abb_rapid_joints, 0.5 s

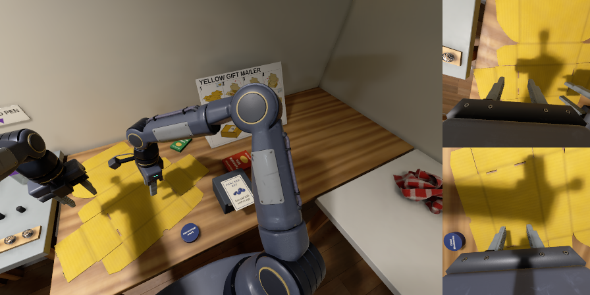R joints -11 47 27 87 -28 61 -53, 462 38 66, -7 20 -98, 98 20 -3, 44. L joints -16 22 -15 94 -12 64 21, 472 221 123, 2 -6 -100, 24 -97 7, 50. Torso joints 419. Base. Camera 45 -33 633, 62 -29 -73, -43 -90 0
T_ROB_R: MoveAbsJ [-10.6,46.7,27.1,86.8,-28.4,61.2,-53.3], vmax, fine, tool0;
T_ROB_R: g_MoveTo 43.7;
T_ROB_L: MoveAbsJ [-15.9,22.3,-15.3,94.1,-12.0,64.0,20.8], vmax, fine, tool0;
T_ROB_L: g_MoveTo 50.2;
Set_torso [419.1];
Set_base [0.0,0.0,0.0];

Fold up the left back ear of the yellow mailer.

T_ROB_R: MoveAbsJ [-9.1,52.3,26.6,89.0,-32.2,54.7,-59.6], vmax, fine, tool0;
T_ROB_L: MoveAbsJ [-4.9,27.5,-17.3,94.6,-8.6,54.7,12.7], vmax, fine, tool0;
Set_base [0.1,0.0,0.0];
